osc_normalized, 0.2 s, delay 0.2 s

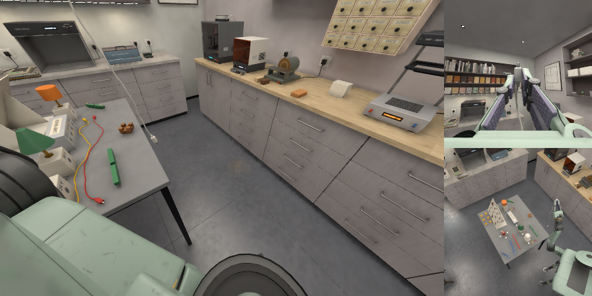R 449 489 792, 68 52 51, 60 -80 0, 13. Base. Camera 232 35 483, 67 30 -67, 41 -91 0

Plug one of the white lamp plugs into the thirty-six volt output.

[0.000, 0.000, 0.000, 0.000, 0.000, 0.000, 1.00, 0.106, -0.150, 0.078]
